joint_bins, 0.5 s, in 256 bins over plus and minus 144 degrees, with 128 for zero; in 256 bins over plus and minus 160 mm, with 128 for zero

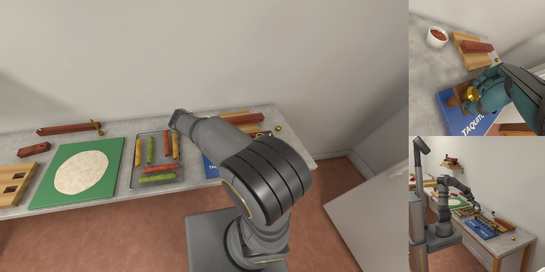R joints 94 -10 118 119 -34 59 105, 416 66 109, 0 0 -100, 46 -89 0, 33, tips 13 17 105, 18 62 105, 4 62 105. Torso joints 522. Base. Head -10 50. Camera 15 147 630, 63 -11 -77, -17 -99 0

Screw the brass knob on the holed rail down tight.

131 158 127 140 104 112 92 104 128 128 128 128 128 128 128 128 128 128 128 128 128 128 128
